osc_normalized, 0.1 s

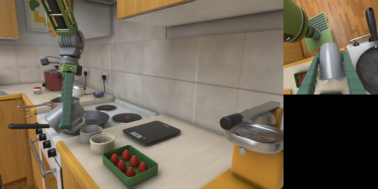R 406 315 97, -22 -20 -96, 16 96 -24, 96. Camera 227 -391 351, 60 77 -21, 79 -61 1

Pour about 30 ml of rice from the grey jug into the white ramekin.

[-0.003, -0.002, -0.012, 0.012, 0.114, -0.003, -0.24]
